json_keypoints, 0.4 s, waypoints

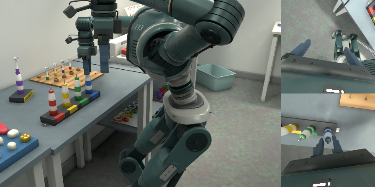R 337 -158 934, 0 0 -100, -18 -98 0, 28. L 233 345 1138, 0 0 -100, 0 -100 0, 110. Base. Camera 199 1117 1381, -7 -91 -40, -100 8 1
{"right": {"points": [336.8, -158.5, 1054.1, 341.0, -134.8, 934.1, 332.1, -182.2, 934.2]}, "left": {"points": [233.4, 345.2, 1257.9, 233.4, 280.2, 1137.9, 233.4, 410.2, 1137.9]}, "base": [0.0, 0.0, 0.000]}

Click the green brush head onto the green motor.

{"right": {"points": [336.6, -158.4, 1065.3, 340.9, -134.8, 945.3, 332.0, -182.1, 945.3]}, "left": {"points": [233.4, 345.3, 1257.9, 233.4, 280.2, 1137.9, 233.4, 410.2, 1137.9]}, "base": [-0.1, -0.1, 0.000]}
